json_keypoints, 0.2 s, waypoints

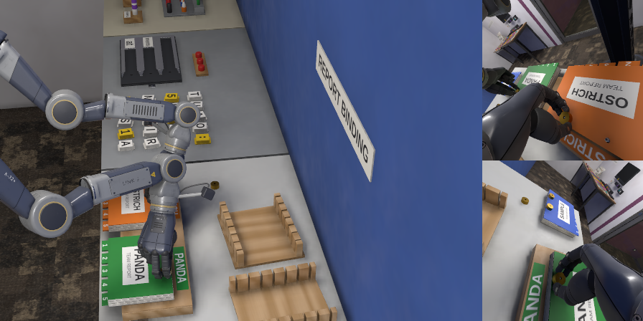R 511 -182 930, 0 -1 -100, -33 -94 1, 17, tips 15 31 124, 24 63 125, 6 63 125, -10 43 56, -22 42 51. L 510 78 930, 0 0 -100, 64 77 0, 17, tips 15 -32 124, 24 -63 125, 7 -64 125, -10 -43 56, -22 -42 51. Base. Camera 520 -1451 2135, 11 81 -58, 99 -14 0
{"right": {"points": [510.8, -181.2, 1050.1, 516.9, -164.6, 930.0, 504.7, -199.4, 930.3], "thumb": [15.5, 31.2, 123.7], "index": [23.8, 63.0, 125.2], "middle": [6.0, 63.3, 124.9], "ring": [-10.0, 43.3, 55.8], "little": [-21.9, 41.9, 51.0]}, "left": {"points": [509.6, 79.0, 1049.7, 521.6, 92.8, 929.6, 498.0, 64.2, 929.7], "thumb": [14.8, -31.7, 124.2], "index": [23.6, -63.5, 125.2], "middle": [6.7, -64.2, 125.3], "ring": [-10.2, -43.0, 56.0], "little": [-21.9, -41.9, 50.9]}, "base": [0.0, 0.0, 0.000]}

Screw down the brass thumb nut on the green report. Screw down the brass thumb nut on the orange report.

{"right": {"points": [510.8, -182.7, 1051.4, 514.5, -173.3, 931.3, 507.4, -193.9, 931.4], "thumb": [17.5, 46.6, 118.7], "index": [22.7, 54.2, 122.0], "middle": [5.9, 55.9, 122.0], "ring": [-10.1, 43.6, 55.6], "little": [-21.5, 41.9, 51.0]}, "left": {"points": [510.2, 79.6, 1049.5, 517.2, 87.9, 929.5, 502.9, 70.6, 929.6], "thumb": [13.8, -40.2, 121.7], "index": [22.7, -59.4, 124.2], "middle": [6.6, -59.0, 123.6], "ring": [-10.4, -43.3, 55.9], "little": [-21.5, -41.9, 50.9]}, "base": [0.0, -0.1, 0.000]}
